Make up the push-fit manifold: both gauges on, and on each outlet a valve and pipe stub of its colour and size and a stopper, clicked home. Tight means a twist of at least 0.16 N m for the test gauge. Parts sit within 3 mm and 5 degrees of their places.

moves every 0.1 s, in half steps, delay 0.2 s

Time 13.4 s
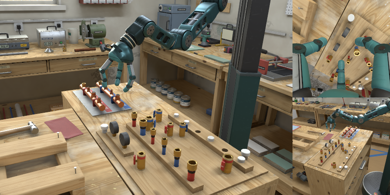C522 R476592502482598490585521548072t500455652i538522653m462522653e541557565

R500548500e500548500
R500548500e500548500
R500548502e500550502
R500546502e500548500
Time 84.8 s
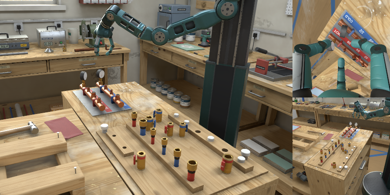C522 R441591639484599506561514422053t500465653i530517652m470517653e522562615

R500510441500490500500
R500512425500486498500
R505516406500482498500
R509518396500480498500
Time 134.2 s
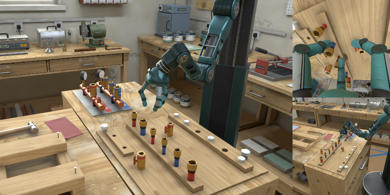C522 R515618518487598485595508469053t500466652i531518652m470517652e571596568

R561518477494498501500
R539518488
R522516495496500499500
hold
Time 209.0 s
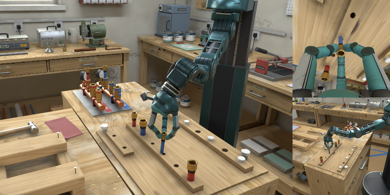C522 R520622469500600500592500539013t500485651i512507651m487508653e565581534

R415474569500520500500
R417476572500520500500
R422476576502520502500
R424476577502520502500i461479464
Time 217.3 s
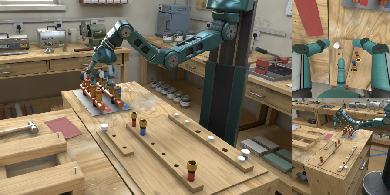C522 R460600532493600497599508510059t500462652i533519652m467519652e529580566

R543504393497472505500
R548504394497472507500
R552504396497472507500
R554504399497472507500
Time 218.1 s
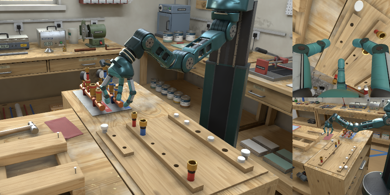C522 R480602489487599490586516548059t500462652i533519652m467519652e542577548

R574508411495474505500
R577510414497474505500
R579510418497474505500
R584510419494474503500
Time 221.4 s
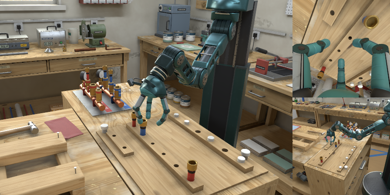C522 R507615484492599491584512554059t500462652i533519652m467519652e559594544

R487506568505524493500
R493508548503516495500
R496508529504510497500
R498504512
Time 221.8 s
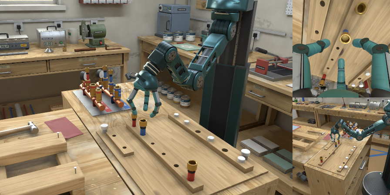C522 R503616501496600495593506537059t500462652i533519652m467519652e555599551

R500502502
R500500500500500500500
hold
R500502500t500502500i498499500m502499500
R502518498t500505500i496498500m504498500
R502536498
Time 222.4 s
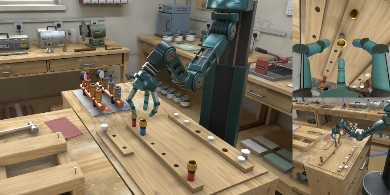C522 R503617503496600496594505534059t500462652i533519652m467519652e555600552

R500546498t500505500i496498500m504498500
R500546498t500505500i496498500m504498500
R500536498t500505500i496498500m504498500
R500524498t500505500i496498500m504498500
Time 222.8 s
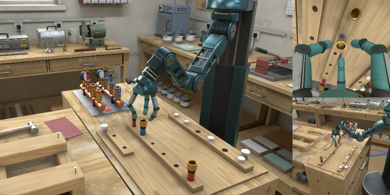C522 R503623503496600496594505534050t500467652i529517652m471517652e556603554

R500514500t500505500i496498500m504498500
R500508500t500505500i496498500m504498500
R500502500t500504500i496498500m504498500
Rt500504500i496498500m504498500
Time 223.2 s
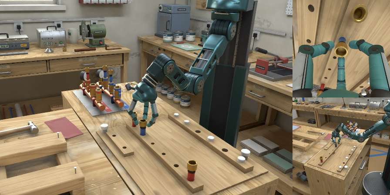C522 R503629503496600496594505534039t500474652i525514652m475514652e557605555

Rt500504500i496498500m504498500
Rt500505500i496498500m504498500
Rt500499500i496498500m504498500
Rt500507497i491495496m509495496
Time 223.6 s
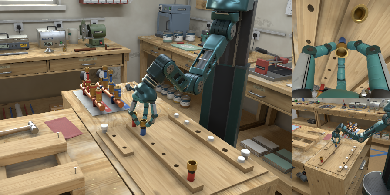C522 R503629503496600496594505534029t500479652i521512652m479512652e558606555

Rt500520489i475486484m525486484
Rt500532480i463479470m537478470
Rt500534478i461477466m539477466
Rt500533478
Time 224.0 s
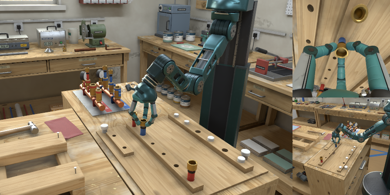C522 R503629503496600496594505534024t500481652i518510652m482511652e558606555

R500496500
R500484500
R498466500t500532479i462478467
R495444505
R486428512500502500500
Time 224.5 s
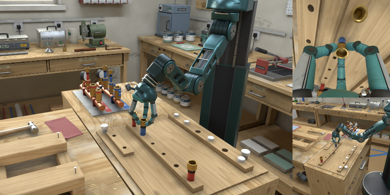C522 R503628503496600496594505534023t500482651i518510651m482510651e557605555

R468418529498508500500
R452418549498512500500
R443426567498514502500
R440436577498516502500
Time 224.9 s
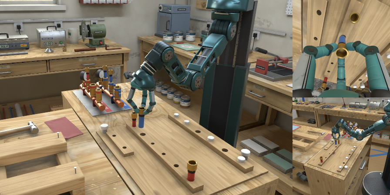C522 R500615505496600496595505532023t500482651i518510651m482510651e553599553

R441446583498516502500
R444450589498516502500
R448456592500518502500
R453460596500518502500
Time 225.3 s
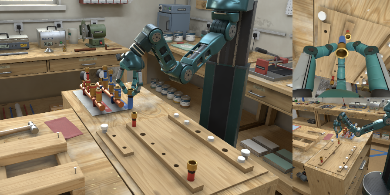C522 R488601520494600495597507521023t500482651i518510651m482510651e543592557

R455464599500518502500
R460468601500518500500
R462474604500518500500
R467478608500518502500
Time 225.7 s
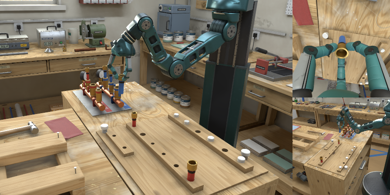C522 R477593540492600495599508509023t500482651i518510651m482510651e534589566

R473484611500518502500
R480490612502518500500
R487500609502518498500
R492510600502518498500
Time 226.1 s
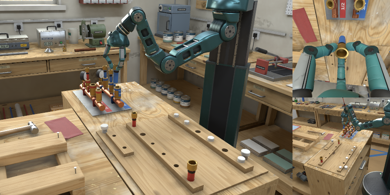C522 R470588562491599496600509496023t500482651i518510651m482510651e527587577

R499524581501514496500
R504532558503510495500
R506532531
R506524511502502498500
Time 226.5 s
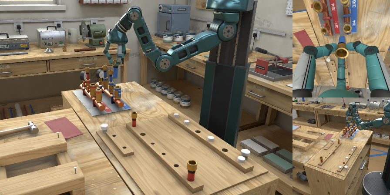C522 R468590582492600497599507484023t500482651i518510651m482510651e524589589

R502514502
R500504500500500498500
hold
hold
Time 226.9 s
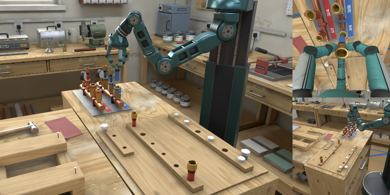C522 R469595586494600499598505482023t500482651i518510651m482510651e526593591

R500512498500500498500
R499524496501500494500
R499532496
R499528496499500496500
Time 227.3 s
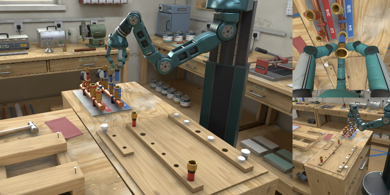C522 R469596586495600498598504482023t500482651i518510651m482510651e526593592

R500524498
R500518500
R500516502
R500516500
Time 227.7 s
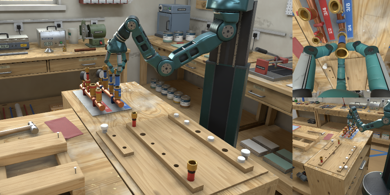C522 R469602586499600498598501482023t500482651i518510651m482510651e527596592

R500520500
R500524500
R500526500
R500526500
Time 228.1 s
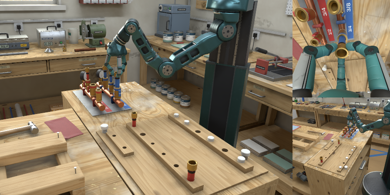C522 R469606586499600498598501482023t500482651i518510651m482510651e529598592

R500530500
R498536500
R498536500
R498534498
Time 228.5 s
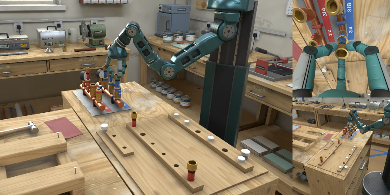C522 R469608586497600498598503482023t500482651i518510650m482510651e530600592

R498522498
R498510498
R496502501
R496496501
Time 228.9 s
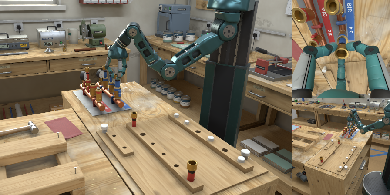C522 R469608586497600498598503482023t500482651i518510650m482510651e531601592

R498494500
hold
hold
R500498500t500517491i478487487m522487487
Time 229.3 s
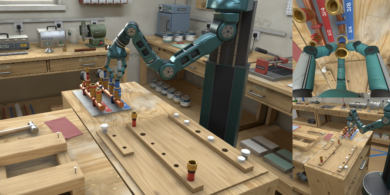C522 R469608586499600498598501482023t500482651i518510651m482510651e530600592

R500500500t500500499i499500500m501500500
R500502500t500499500i501500500m499500500
Rt500499500m499500500
Rt500499500i501500500m499500500
R500500500t500498500i501501500m499501500
R500486500t500489500i508505500m492504500
R498468498t500484501i515509500m486508500
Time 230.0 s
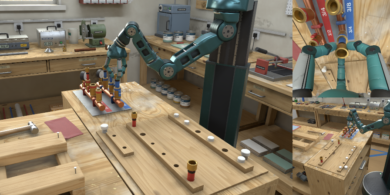C522 R469608586498600498598501482028t500479651i520512651m480512652e530600592

R492450485500496502500i512507501m489507501
R487444467501492506500i507504501
R481450436501484508500
R477464408501478508500
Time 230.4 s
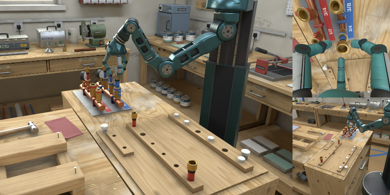C522 R468602585498600498599502483055t500465652i531518652m469518652e528596591

R481476392501474508500
R486486389499474508500
R494494388499474508500
R498498387499474508500
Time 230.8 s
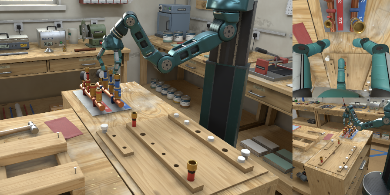C522 R464594568493600499600507497059t500463652i533519652m467519653e526588582

R504500388499474508500
R510502387499474506500
R517506389499474506500
R521508390499476506500
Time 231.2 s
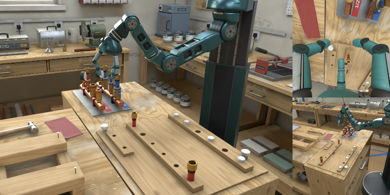C522 R463593545488599497598512515059t500463652i533519652m467519653e529585571

R525510391497476507500
R529510393497476505500
R534512396497476505500
R540512395497476505500
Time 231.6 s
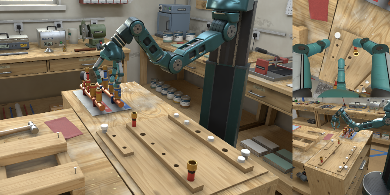C522 R467595522485599494593516532059t500463652i533519652m467519653e534583561

R544514399497478505500
R548514400497478505500
R553516402497478505500
R557516405497478505500
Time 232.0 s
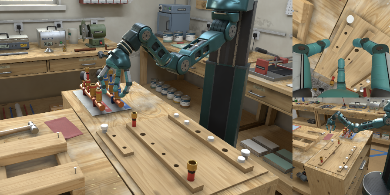C522 R475598501484598490586519547059t500463652i533519652m467519653e540581552

R562516408497478505500
R564518410496478503500
R569518414496478503500
R571520415496478503500
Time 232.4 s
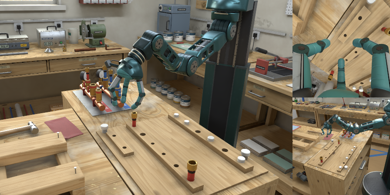C522 R487601481483597485577523560059t500463652i533519652m467519653e548580544

R575520419496478503500
R578522422494480501500
R580522426494480501500
R583524430496480501500
